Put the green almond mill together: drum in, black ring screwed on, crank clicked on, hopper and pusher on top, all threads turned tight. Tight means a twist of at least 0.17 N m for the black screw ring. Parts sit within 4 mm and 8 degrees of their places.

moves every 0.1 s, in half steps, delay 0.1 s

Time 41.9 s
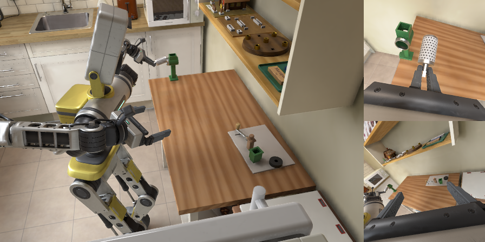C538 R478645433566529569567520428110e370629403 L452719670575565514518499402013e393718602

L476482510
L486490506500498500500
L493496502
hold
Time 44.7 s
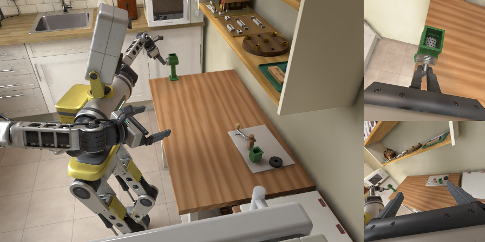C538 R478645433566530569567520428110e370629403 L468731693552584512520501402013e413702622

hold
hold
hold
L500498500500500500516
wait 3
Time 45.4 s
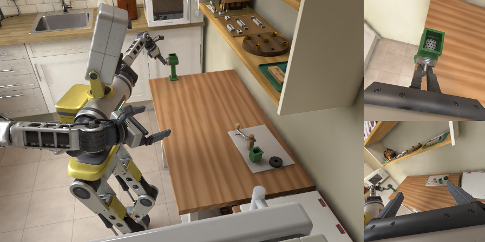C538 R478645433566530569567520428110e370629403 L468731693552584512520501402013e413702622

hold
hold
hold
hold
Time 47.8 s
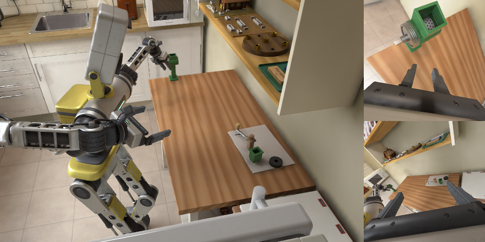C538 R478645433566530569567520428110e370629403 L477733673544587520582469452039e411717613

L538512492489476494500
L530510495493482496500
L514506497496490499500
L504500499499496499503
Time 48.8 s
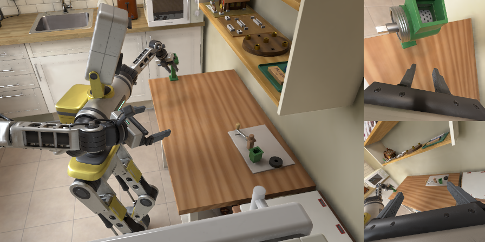C538 R478645433566530569567520428110e370629403 L483735672544587521587464466042e415719613

B500500480
B500500469
R499500499 L501500499 B500500459
L503500500500502500500 B500500450
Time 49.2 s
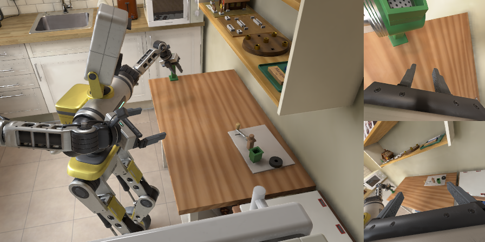C538 R473645429570530565561520424110e361629407 L495735666546587517584464460042e424719612

L503500500 B500500442
L501500499 B500500435
B500500429
R499500499 B500500425
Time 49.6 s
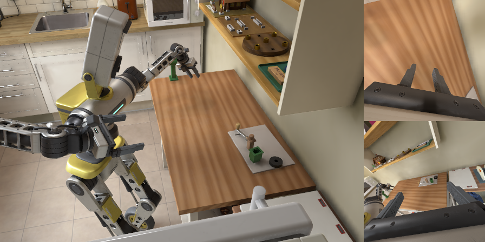C538 R458645418581529551546520414110e344629418 L523735648548587508575464445042e445719607

B500500422
L501500499 B500500421
B500500421
B500500423
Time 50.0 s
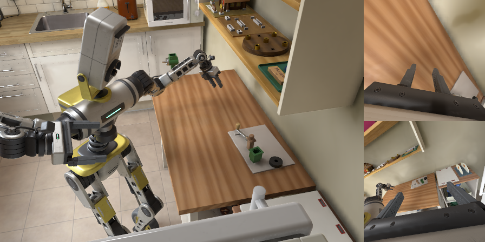C538 R436645409591529530525520405110e325630436 L554735616549587497560464428042e469719595

B500500425
B500500430
L499500501 B500500436
B500500443
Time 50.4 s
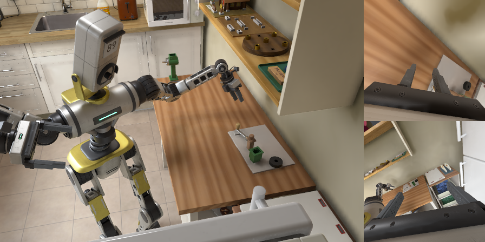C538 R415645405595529509503520402110e313630455 L576735581547587486543464417042e487719580

R501500501 B500500451
B500500460
L500500503 B500500470
R501500499 B500500481
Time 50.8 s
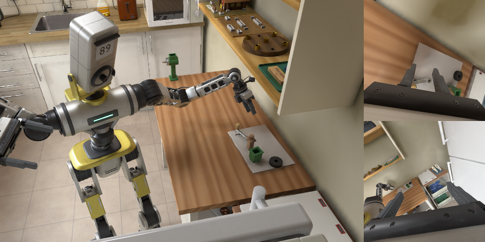C538 R401645405595529496490520403110e308629468 L585735557544587480531464412042e496719570

L500500503 B500500491
R503500500 L500500503
hold
hold
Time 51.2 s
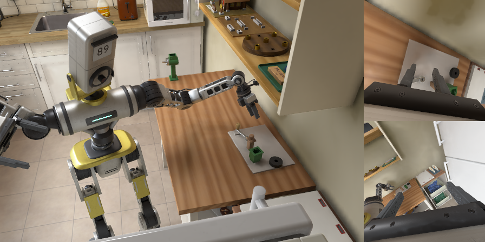C538 R399645405595530494487520403110e307629469 L586735554544587479528464411042e497719569

hold
L506504491497494500503
L512508479494486503506
L521510467490480504500
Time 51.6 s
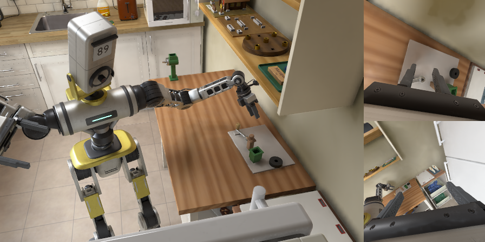C538 R399645405595530494487520403110e307629469 L587736553544587479531463413048e498719568

L528512460489474506506
L532516456487470507500
L533518451485468507505
L533518449485468507500
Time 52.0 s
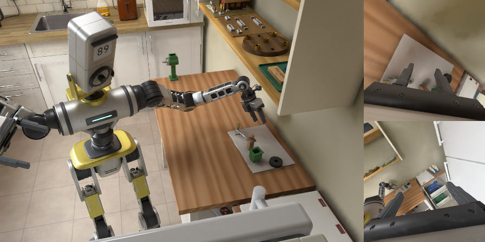C538 R399645405595530494487520403110e307629469 L593739544544587480550457424059e504720562

L532516450486466509506
L532514450486466509500
L528514452487468510505
L525514452489468511500
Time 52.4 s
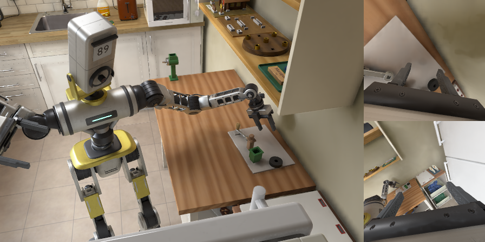C538 R399645405595530494487520403110e307629469 L600742533544588481569454444070e511719556

L522512452489468511505
L518512450487468513500
L515510453489468514503
L511508455492468514500
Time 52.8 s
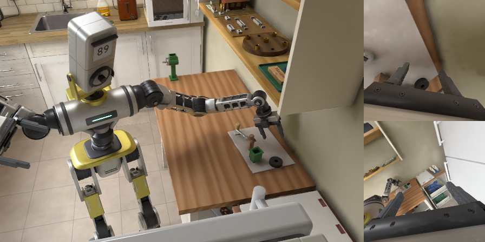C538 R399645405595530494487520403110e307629469 L605745522539591484584458467078e518717549

L508506455493468516500
L505506455495468517500
L502504458496468518500e528486454
L497502458497468520500e526484453
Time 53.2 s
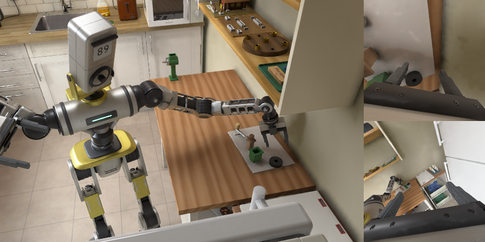C538 R399645405595530494487520403110e307629469 L607747512531594488594468491078e524713540

L494500458500470520500e526474461
L491498461500470520500e526468467
L485500463502472521500e525468466
L484504465505476524500e524468459
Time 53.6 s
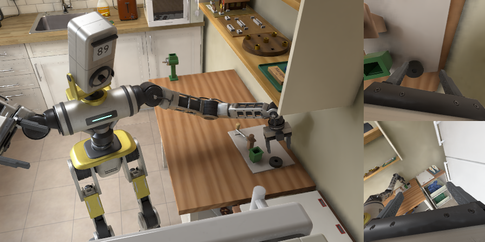C538 R399645405595530494487520403110e307629469 L605747504519598494597482514078e530707532

L485510466505480524500e522468452
L488516478505488521500e516472455
L491524486504498516500e511482460
L496526493503502508500
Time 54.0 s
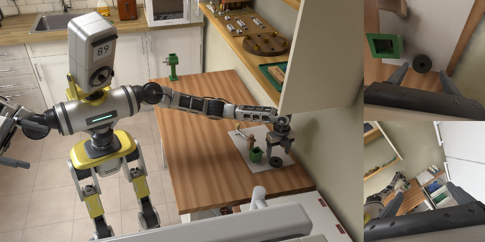C538 R399645405595530494487520403110e307629469 L602749498503600499597498525078e534701522

L499524496
L500516500
hold
L500502500
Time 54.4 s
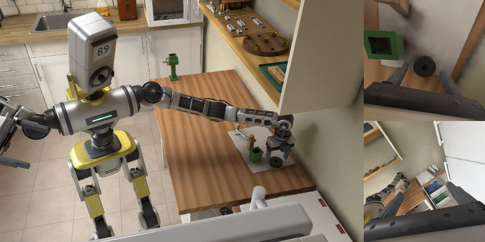C538 R399645405595530494487520403110e307629469 L602754497500600500597500525078e533702521

hold
hold
hold
L500512500501504501500
L500524500501506501500
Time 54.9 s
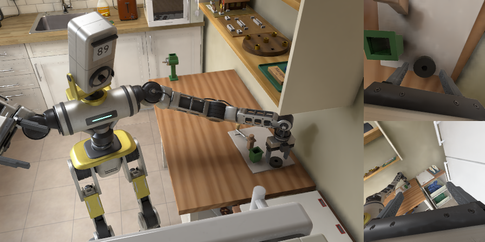C538 R399645405595529494487520403110e307629469 L602755497500600500597500524078e534702520

L501526499500506500500
L501522499500504500500
L501514499
L501504499500502500500
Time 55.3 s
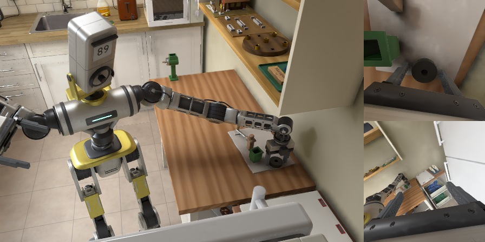C538 R399645405595530494487520403110e307629469 L602759497500600500598500521078e533702518

hold
hold
L500500500500500500475
hold
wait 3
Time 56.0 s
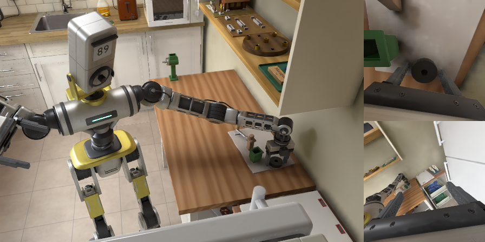C538 R399645405595530494487520403110e307629469 L602759497500600500598500520073e533702518

hold
hold
L499500501500500500495
hold
hold
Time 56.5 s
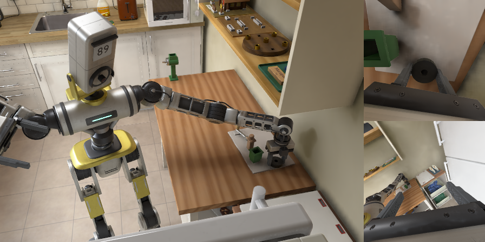C538 R399645405595530494487520403110e307629469 L602759497500600500598500520057e533702519

hold
L500486500
L501472501499498499500
L503464506491496494500
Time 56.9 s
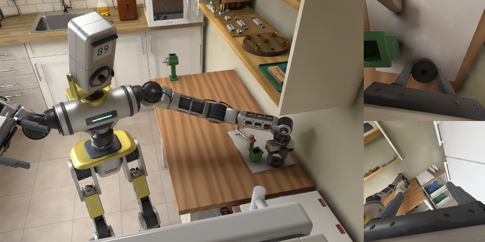C538 R399645405595530494487520403110e307629469 L602758497500600500598500520057e533702520

L503466511484494490500
L503468525480490486500e482522570
L505470538477488480500e474526581
L505472547477486478500e466528584
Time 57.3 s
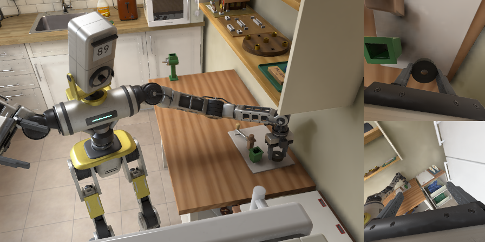C538 R399645405595530494487520403110e307629469 L603750501509599489596494526057e530706534

L503474551478486476500e460534573
L499476555477486478500
L494476564476484476500
L488474572476484476500
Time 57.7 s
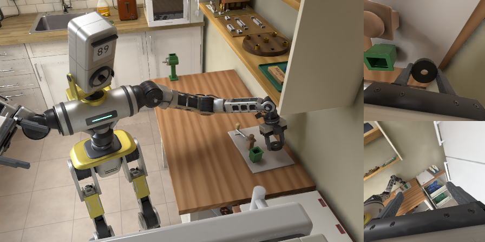C538 R399645405595529494487521403110e307629469 L603744512528592474591483538057e519715548

L481472577476484476500
L474472578477486478500
L468472578477486480500
L471476567481488485500
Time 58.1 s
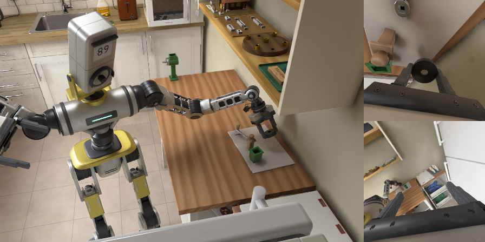C538 R399645405595530494487520403110e307629469 L598738529547580462582476551057e505726555

L475484551486492489500
L486492528491496494500
hold
hold
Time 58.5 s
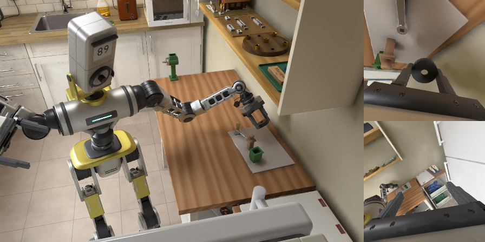C538 R399645405595529494487520403110e307629469 L593735538555572458578475558057e500729556

hold
hold
B500500502
L500500500 B500500508
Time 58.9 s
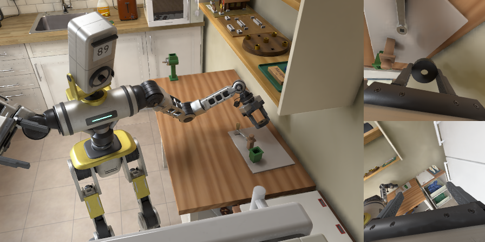C538 R399645405595530494487520403110e307629469 L593735538554573458578475558057e500729556

B500500519
B500500531
L499500501 B500500541
R503500500 L497500503 B500500550
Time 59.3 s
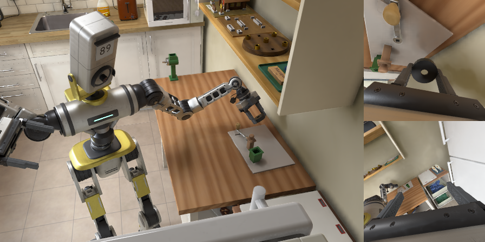C538 R408645405596530502496520402110e311629460 L590735554558573463572475564057e495729564

B500500559
L500500503 B500500566
B500500572
B500500576
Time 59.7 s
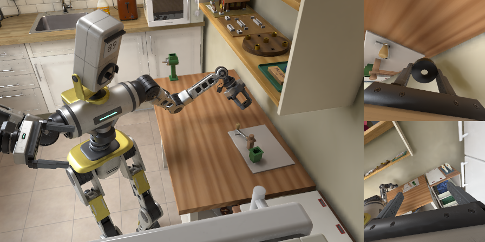C538 R427645406593530521515520403110e321629442 L576735588564573475559475577057e481729579

B500500578
B500500578
R500500500 B500500577
B500500574
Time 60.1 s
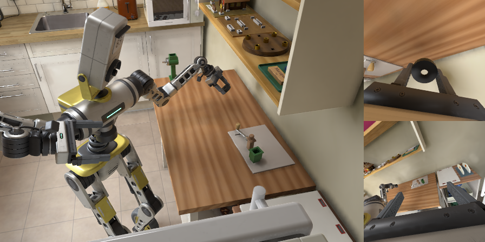C538 R449645414586530542537520409110e338629423 L551735625568573490539475589057e461729594

B500500569
B500500564
B500500557
B500500548
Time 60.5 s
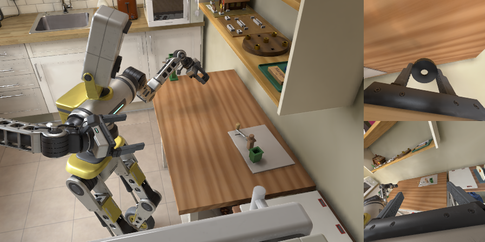C538 R466645423576530558554520419110e355629410 L524735651569573504521475595057e442729603

R499500499 L501500499 B500500537
B500500527
L501500499 B500500516
R499500499 L503500497
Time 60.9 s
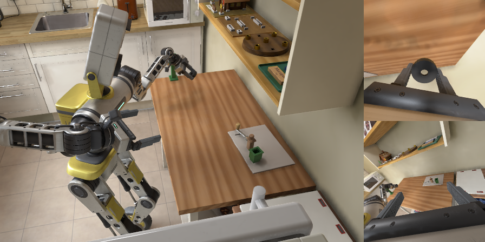C538 R473645429571530564561520424110e363629406 L511735661568573510512475596057e433729605

hold
hold
hold
L482494504500498494500
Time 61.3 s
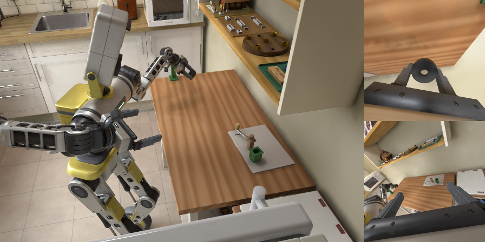C538 R473645428571529564561520424110e363629406 L512735660568573510512475596057e434729605

L459488510498496487500
L435482515497494483500
L420480517495494479500
L408478520494494475500
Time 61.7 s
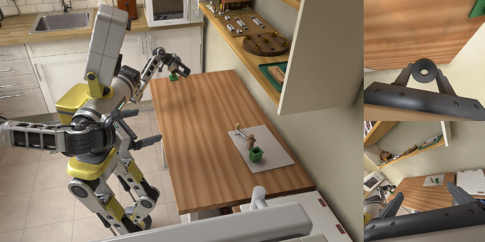C538 R473645428571530564561520424110e363629406 L499731663576564512506476597057e428732601

L403478525494492472500
L401480530493494470500
L404484535493494468500e483502495
L409490542491494466500e489494503
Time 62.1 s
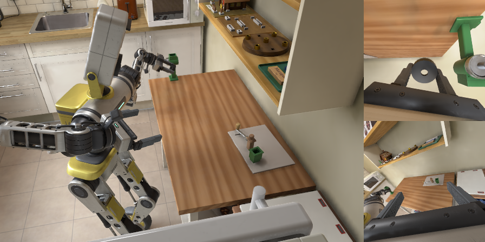C538 R473645428571529564561520424110e363630406 L477727669588546513496481598057e422734598

L414496548491494463500e489486514
L423502553491496463500e489474526
L433508557491496466500e481464534
L450510557493494468500e475454537
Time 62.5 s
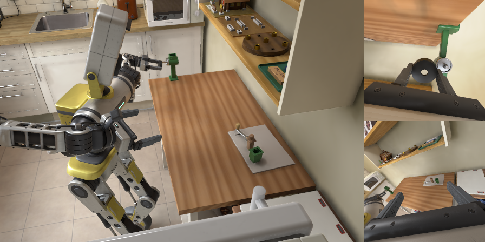C538 R473645428571529564561520424110e363630406 L460727680597521513489490599057e418728603

L463514556493492468500e478448543
L486512548493490473500
L512508537491488480500
L526504522494492489500
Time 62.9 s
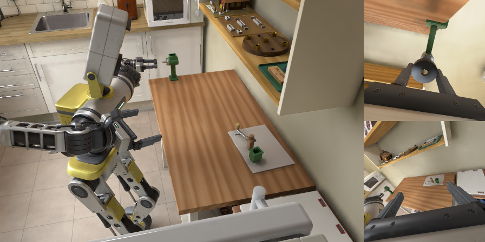C538 R473645428571529564561520424110e363629406 L457729690598502518482498598057e417720610

L526502511
L518500504
L508502500
L503502500
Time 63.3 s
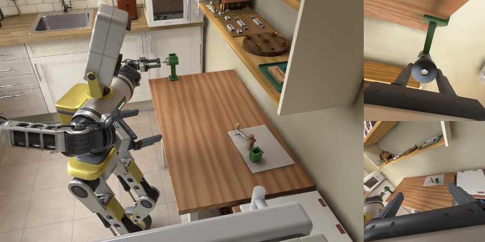C538 R473645428571529564561520424110e363629406 L461729692598500520480499598057e420720611

hold
hold
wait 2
L513498501
L524498504
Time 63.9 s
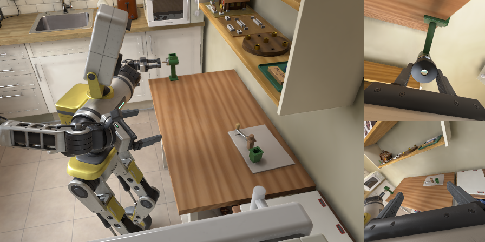C538 R473645428571530564561520424110e363629406 L461730692598501520480499598057e420720611

L531498505
L533500507
L527498507
L518500504
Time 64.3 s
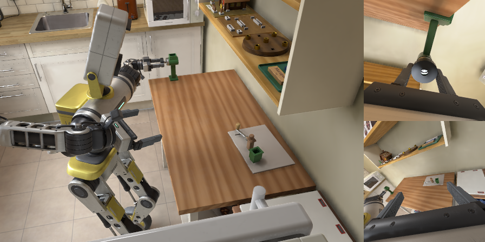C538 R473645428571530564561520424110e363629406 L468729693598500520480499598057e423720611

L514500503
L513500501
L511500503
L509500503
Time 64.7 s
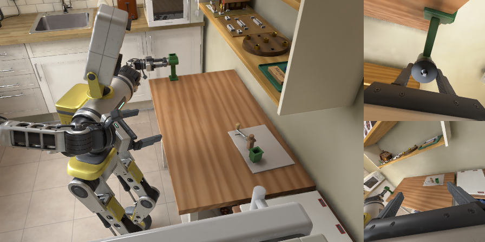C538 R473645428571530564561520424110e363629406 L471729694598501520480499598057e425720612

hold
L503500500503500500500
L500500500521500504500
L500500500543500508500
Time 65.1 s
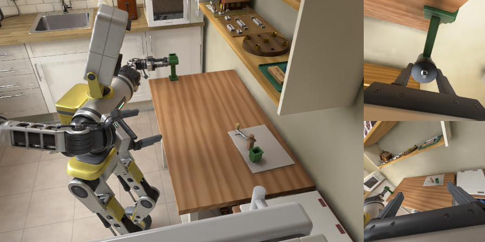C538 R473645428571530564561520424110e363629406 L472729694598500520480497598057e425720612

L499502499569500515500
L499502499591500519500
L499502499599500521500e507504498
L499502499601500520500
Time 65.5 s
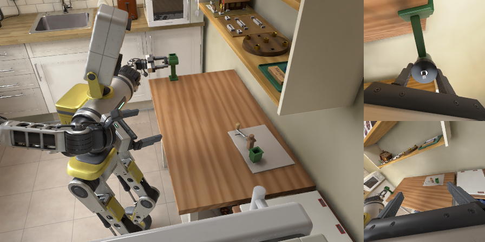C538 R473645428571530564561520424110e363629406 L472729694598500520484443581057e426720612

L499502499601500520500
L499502499601500520500
L499502499602500521500
L499502499602500521500
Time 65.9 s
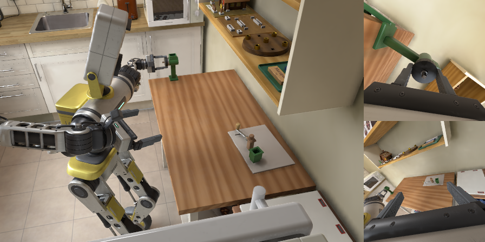C538 R473645428571530564561520424110e363629406 L472729694598501520497402519057e426720612

L499502499601500520500e504502501
L499502499601500520500
L499502499601500520500
L499502499601500520500
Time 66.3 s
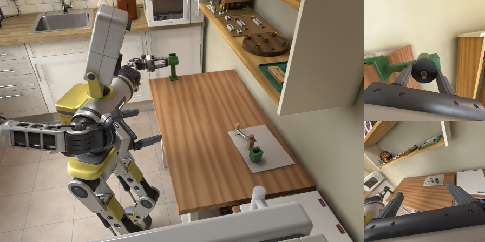C538 R473645428571530564561520424110e363629406 L472729694598501520511416446057e426720612

L499502499602500521500e503502503
L499502499602502521500
L499502499601502520500
L499502499601500520500
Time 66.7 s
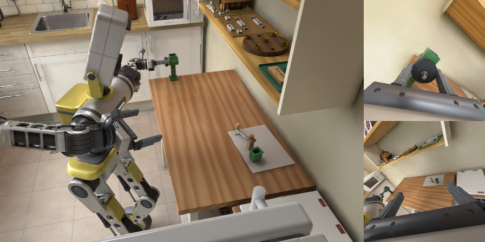C538 R473645428571530564561520424110e363629406 L472729694598501520520479404057e426720612

L499502499601500520500e504500501
L499502499602502521500
L499502499602502521500
L499502499598502520500
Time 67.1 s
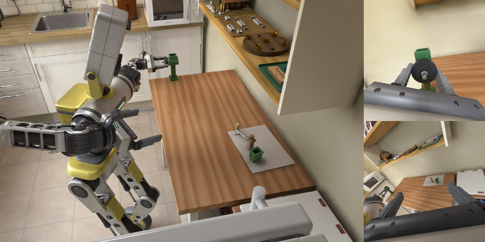C538 R473645428571530564561520424110e363629406 L472729694598500520517553417057e427720612

L499502499579502516500
L499502499558500512500
L499502499531500508500e506504500
hold
